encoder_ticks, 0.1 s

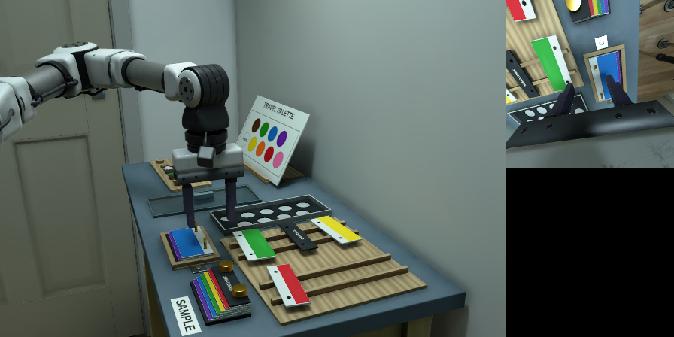R joints -69 97 87 131 83 88 26, 598 18 65, 0 0 -100, -100 -3 0, 59. Torso joints 572. Base. Camera 460 -749 407, 26 91 -31, 96 -28 -2
1262,3151,3036,3543,2988,3046,2343,59,572,0,0,2048

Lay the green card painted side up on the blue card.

1341,3151,3052,3461,2994,3044,2358,59,572,0,0,2048
